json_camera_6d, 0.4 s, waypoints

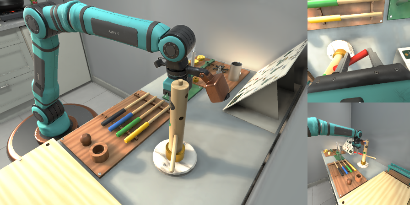R 85 4 713, 8 76 65, 54 -58 61, 54. Camera 580, -2 -79 -61
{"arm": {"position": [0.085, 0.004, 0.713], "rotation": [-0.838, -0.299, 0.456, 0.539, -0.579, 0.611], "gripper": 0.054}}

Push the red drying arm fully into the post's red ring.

{"arm": {"position": [0.082, 0.008, 0.709], "rotation": [-0.831, -0.293, 0.473, 0.551, -0.550, 0.628], "gripper": 0.070}}
